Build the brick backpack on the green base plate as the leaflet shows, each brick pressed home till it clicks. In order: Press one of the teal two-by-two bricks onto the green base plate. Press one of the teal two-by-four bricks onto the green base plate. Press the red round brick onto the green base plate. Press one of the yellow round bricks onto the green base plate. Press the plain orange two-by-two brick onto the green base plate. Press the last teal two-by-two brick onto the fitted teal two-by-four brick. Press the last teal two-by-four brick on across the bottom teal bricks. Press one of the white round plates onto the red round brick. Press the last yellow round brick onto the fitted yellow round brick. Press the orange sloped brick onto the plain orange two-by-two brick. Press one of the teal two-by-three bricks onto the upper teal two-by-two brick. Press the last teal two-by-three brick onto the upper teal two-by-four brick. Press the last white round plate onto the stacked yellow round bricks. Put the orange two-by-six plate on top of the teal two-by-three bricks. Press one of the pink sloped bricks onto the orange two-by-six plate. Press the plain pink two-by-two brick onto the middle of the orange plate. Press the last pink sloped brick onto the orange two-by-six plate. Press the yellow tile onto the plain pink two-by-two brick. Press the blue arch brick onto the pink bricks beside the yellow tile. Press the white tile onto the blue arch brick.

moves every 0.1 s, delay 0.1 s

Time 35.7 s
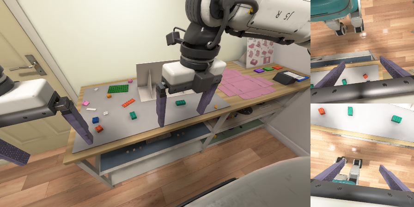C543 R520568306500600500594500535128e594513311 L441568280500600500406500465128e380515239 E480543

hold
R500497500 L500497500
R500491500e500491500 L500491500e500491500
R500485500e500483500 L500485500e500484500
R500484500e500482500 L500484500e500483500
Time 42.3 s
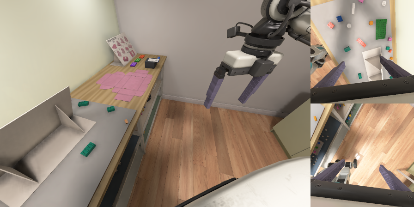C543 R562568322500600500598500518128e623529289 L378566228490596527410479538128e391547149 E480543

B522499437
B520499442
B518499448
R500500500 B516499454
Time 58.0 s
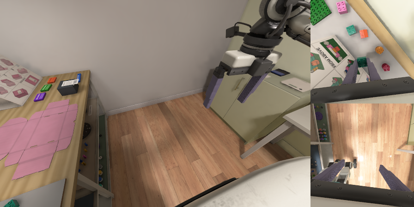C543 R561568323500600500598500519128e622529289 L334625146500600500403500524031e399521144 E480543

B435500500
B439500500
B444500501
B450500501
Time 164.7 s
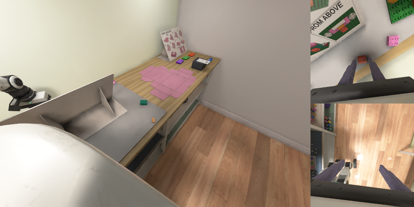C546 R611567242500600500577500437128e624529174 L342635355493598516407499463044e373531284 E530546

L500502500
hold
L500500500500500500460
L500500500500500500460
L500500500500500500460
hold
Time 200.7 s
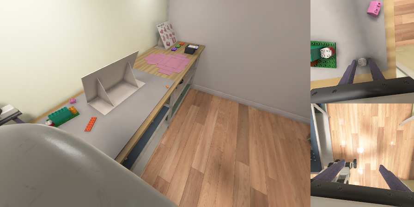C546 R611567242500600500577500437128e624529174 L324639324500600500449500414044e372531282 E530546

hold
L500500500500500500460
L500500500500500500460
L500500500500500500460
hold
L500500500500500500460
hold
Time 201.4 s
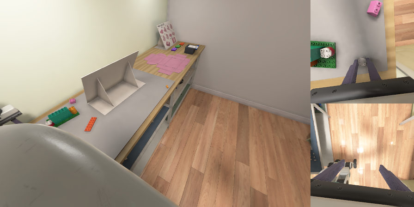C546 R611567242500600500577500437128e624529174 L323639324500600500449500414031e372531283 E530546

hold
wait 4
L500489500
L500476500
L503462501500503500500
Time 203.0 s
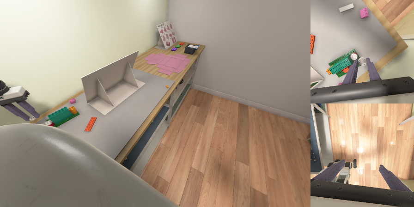C546 R611567242500600500577500437128e624529174 L341618338500600500407500463031e372520277 E530546

L528499523500530500500
L528499523500531500500
L528499523500530500500
L529499524500530499500
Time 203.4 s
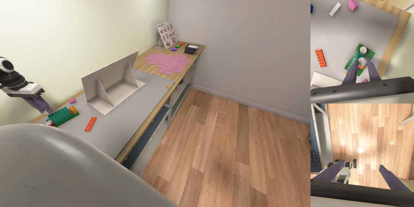C546 R611567242500600500577500437128e624529174 L353617348500600500400500510031e373522280 E530546

L528499524500530500500
L527500523500530500500
L525501520500528500500
L519505516500521500500
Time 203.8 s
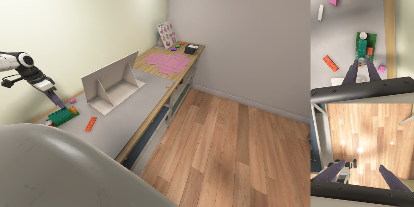C546 R611567242500600500577500437128e624529174 L365617359500600500415500553031e374527287 E530546

L512508511501514500500
L507506505501507500500
L502503501
L500501500500500500500
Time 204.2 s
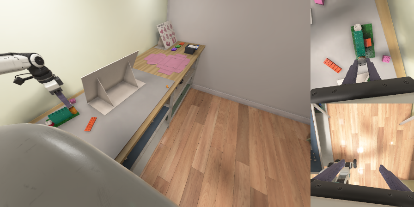C546 R611567242500600500577500437128e624529174 L370619363500600501426499568031e376530290 E530546

hold
hold
L501507501
L501514501
L500515500500501500500
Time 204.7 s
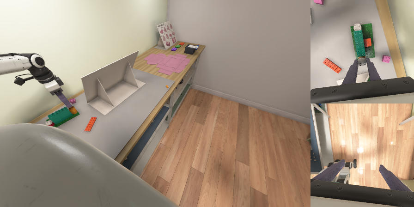C546 R611567242500600500577500437128e624529174 L370621363500600501426500568031e376531291 E530546

L499511499
L499507499
L500504500
L500503500
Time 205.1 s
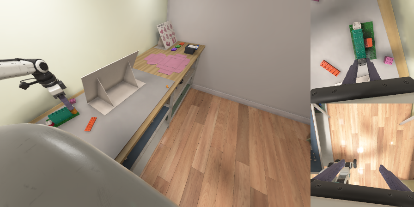C546 R611567242500600500577500437128e624529174 L370626363500600501427500568031e377532292 E530546

L500504500
L500506500
L500509500
L500512500
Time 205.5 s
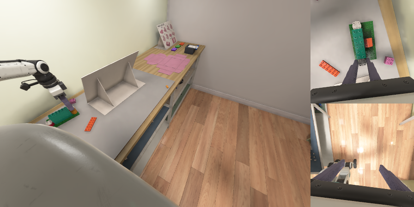C546 R611568242500600500577500437128e624529174 L370627363500600501427499568031e377533293 E530546

L500514500499500500500
L500513500
hold
L500509500
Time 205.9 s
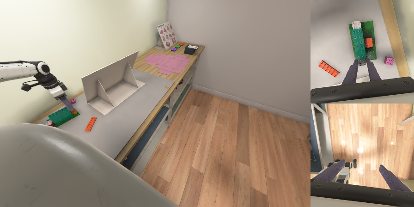C546 R611568243500600500577500437128e623529175 L369628364500600501427499568031e376533294 E530546

L500505500
L500502500
L500501500
hold
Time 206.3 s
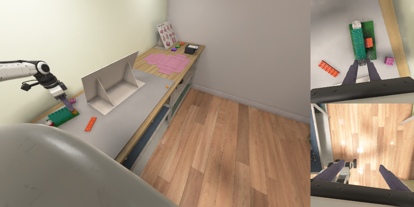C546 R611568242500600500577500437128e624529174 L370628363500600501427500568031e377533293 E530546

hold
hold
L500500500500500500513
hold
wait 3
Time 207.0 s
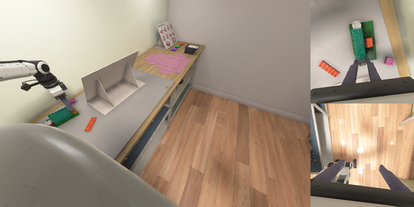C546 R611567242500600500577500437128e624529174 L370628363500600500427500568038e377533293 E530546

hold
L500498500
L500489500
L501479499500499500500
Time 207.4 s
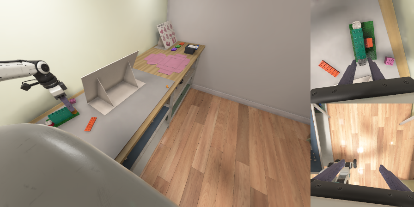C546 R611567242500600500577500437128e624529174 L370627363500600500427500568044e377533293 E530546

L510475493500494500500
L520478487500488500500
L526491484500485500500
L529504481500483499500
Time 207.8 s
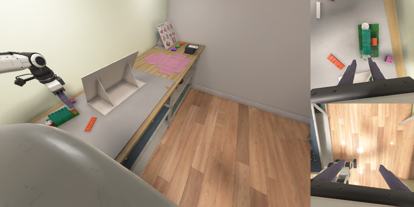C546 R611567242500600500577500437128e624529174 L376617359499600501419499558044e375527288 E530546

L530511481499481499500
L530512481499481499500
L530512481500482499500
L530511480500482499500
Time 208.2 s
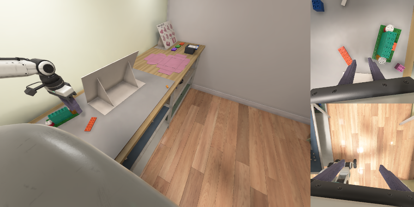C546 R611567242500600500577500437128e624529174 L389622351500600500406499534044e374523284 E530546

L529512480499482500500
L528512482499483500500
L522513488500487499500
L513513492500492499500
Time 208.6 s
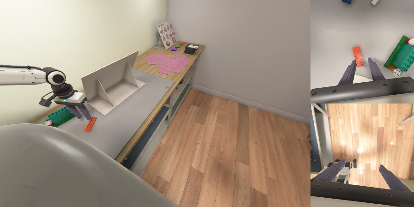C546 R611567242500600500577500437128e624529174 L401627343499600500400499509044e374521283 E530546

L506509496500496499500
L502504499
hold
L500500499
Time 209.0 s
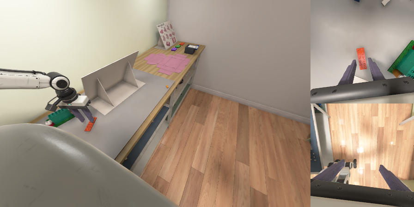C546 R611567242500600500577500437128e624529174 L404630341500600500400500503044e374522284 E530546

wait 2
L500507501
L500515502
L501518501
L501516501
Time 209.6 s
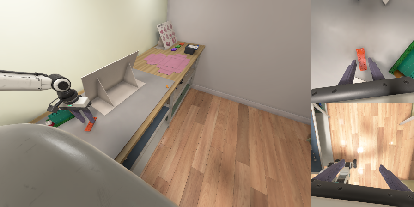C546 R611567242500600500577500437128e624529174 L404633341500600500400500503044e375524286 E530546

L501511501
L500506501
L500503500
hold
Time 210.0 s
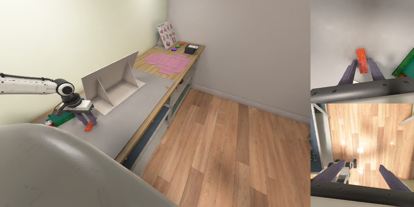C546 R611567242500600500577500437128e624529174 L404638342500600500400500503044e375526288 E530546

hold
L500500500500500500460
L500500500500500500460
L500500500500500500460
L500500500500500500464
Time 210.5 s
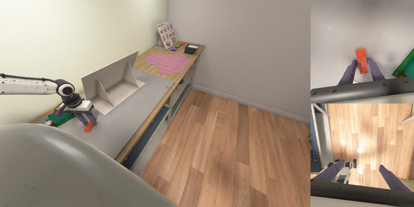C546 R611567242500600500577500437128e624529174 L404639342500600500400500503036e375526288 E530546

hold
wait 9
L500488500
L498476501
L489468503500505500500e496490486
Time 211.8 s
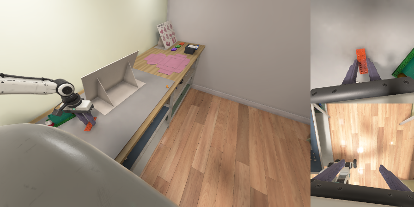C546 R611567242500600500577500437128e624529174 L404637341500600500400500503031e375525287 E530546

L478466505500511500500
L467475506499515500500
L461486508499517501500
L459491509500518501500
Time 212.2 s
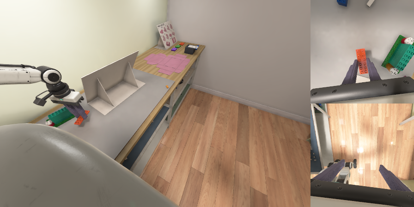C546 R611568242500600500577500437128e624529174 L395624344500600500402500518031e373520281 E530546

L459492509501519500500
L459492509500519500500
L459493509500519501500
L460494509500518501500
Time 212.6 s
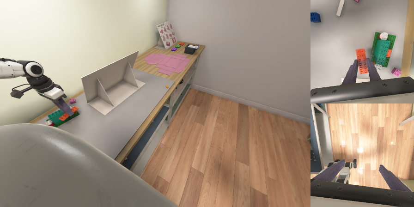C546 R611568242500600500577500437128e624529174 L377620347501600500410501544031e373520280 E530546

L463495508500517501500
L472500505500513501500
L482505504501509501500
L491505503
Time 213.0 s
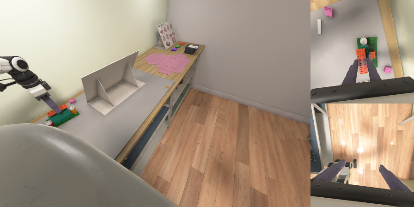C546 R611568242500600500577500437128e624529174 L362618351500600499424501564031e373523282 E530546

L496502501
L499500500500501500500
L500500500
hold
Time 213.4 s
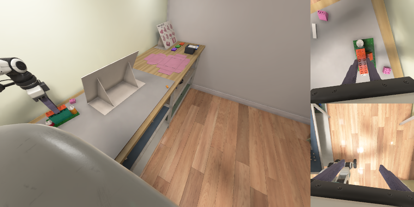C546 R611568242500600500577500437128e624529174 L359620351500600500426500568031e373524283 E530546

hold
L500503500
L500505500
L500505500
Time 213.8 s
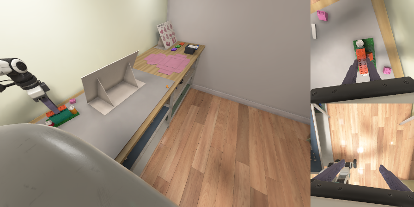C546 R611568242500600500577500437128e624529174 L359621351500600500427500568031e373525283 E530546

L500504500
L500503499
hold
hold
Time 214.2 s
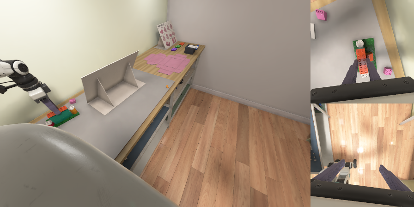C546 R611568242500600500577500437128e624529174 L359622351500600500427500568031e373525283 E530546

L501500500
L500500501
hold
L499500500
L500501499
hold
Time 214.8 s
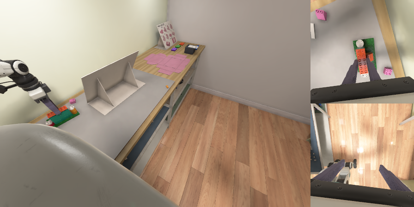C546 R611568242500600500577500437128e624529174 L359622351500600500427500568031e373525283 E530546

L500503500
L500506500
L500509500
L500513500
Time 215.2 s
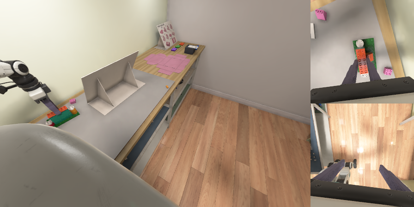C546 R611568242500600500577500437128e624529174 L359622351500600501427500568031e373525284 E530546

L500516500
L500517500
L500516500
L500510500
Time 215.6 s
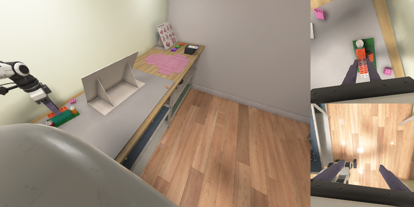C546 R611568242500600500577500437128e623529175 L359623352500600501427499568031e373526284 E530546

L500505500
L500503500
L500502500
L500501500
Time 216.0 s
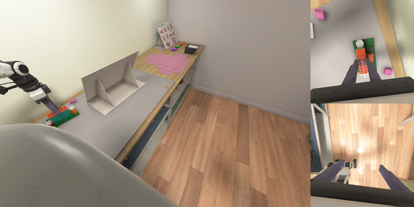C546 R611568242500600500577500437128e624529174 L359623351500600501427499568031e373525283 E530546

hold
hold
L500501500499500500513
hold
L500500500
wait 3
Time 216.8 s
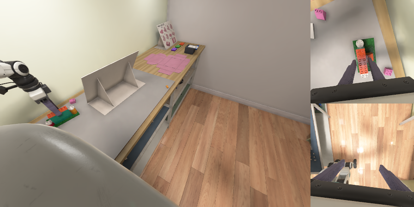C546 R611567242500600500577500437128e624529174 L359623351500600500427500568044e374525283 E530546

L500494500
L500484500
L500480500
L500485500
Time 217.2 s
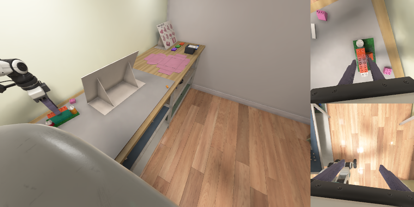C546 R611567242500600500577500437128e624529174 L359620351500600500427500568044e373524283 E530546

L500493500
L500498500
hold
hold
B501500500
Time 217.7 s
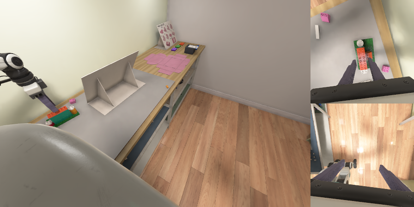C546 R611568242500600500577500437128e624529174 L359615351500600500427500568044e373523281 E530546

B504500500
B508500500
B514500500
B521500500
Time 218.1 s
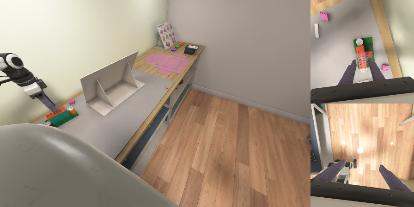C546 R611567242500600500577500437128e624529174 L359615351500600500427500568044e373523281 E530546

B527500500
B533500500
B538500500
B542500500
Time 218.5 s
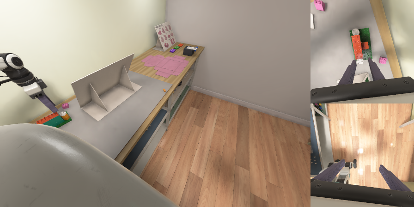C546 R611567242500600500577500437128e623529172 L359615351500600500427500568044e372523280 E530546

B547500500
B552500500
B556500500
B559500500
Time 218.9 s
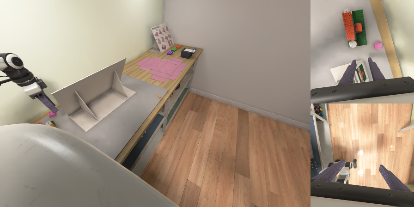C546 R611568242500600500577500437128e622529171 L359615351500600500427500568044e372523279 E530546

B562500500
B566500501
B568500501
B570500500
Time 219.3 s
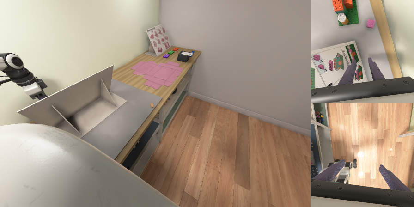C546 R611568242500600500577500437128e622529171 L359615351500600500427500568044e371523278 E530546

B571500500
B572500500
B572500500
B572500500
